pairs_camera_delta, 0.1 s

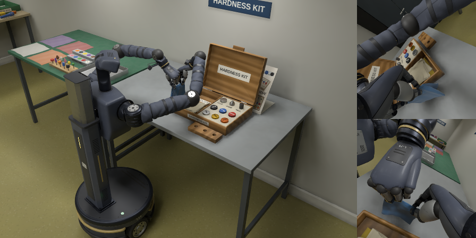R 18 -235 2149, -13 91 40, -76 -35 55, 0, tips 17 37 125, 17 52 126, 7 45 62, -10 43 56, -22 42 51. L -30 -205 2101, 14 73 67, -76 -35 54, 0, tips 15 -39 125, 16 -53 126, 7 -45 63, -10 -43 56, -22 -42 51. Base. Camera 1123, -1 -84 -55

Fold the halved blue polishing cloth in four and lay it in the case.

R: position x=+13 y=+12 z=-5 rotation rx=-0.8 ry=+0.4 rz=-0.6 thumb thumb_x=+0 thumb_y=+23 thumb_z=-9 index index_x=+4 index_y=-23 index_z=-11 middle middle_x=+0 middle_y=+0 middle_z=+0 ring ring_x=+0 ring_y=+0 ring_z=+0 little little_x=+1 little_y=-1 little_z=+1 | L: position x=+13 y=+12 z=-5 rotation rx=-0.7 ry=+0.7 rz=-1.0 grip=+1 thumb thumb_x=+3 thumb_y=-25 thumb_z=-10 index index_x=+5 index_y=+24 index_z=-11 middle middle_x=+0 middle_y=+0 middle_z=+0 ring ring_x=+0 ring_y=+0 ring_z=+0 little little_x=+1 little_y=+1 little_z=+1 | base forward=+0 left=+0 turn_left=+0.0
